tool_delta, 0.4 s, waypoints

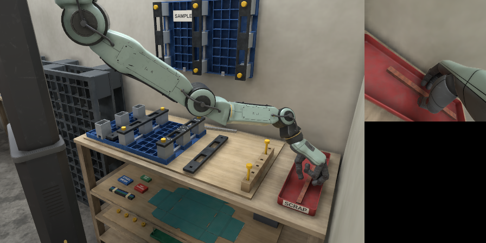R 475 614 835, -1 100 -2, 81 0 -58, 32, tips 19 31 148, 31 82 150, 8 82 149, -13 50 72. Base. Camera 1447, -1 40 92, 100 3 0

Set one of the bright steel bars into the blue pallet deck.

R516474395499501489512t500494500i500505500m499506500r500498507 B500500500
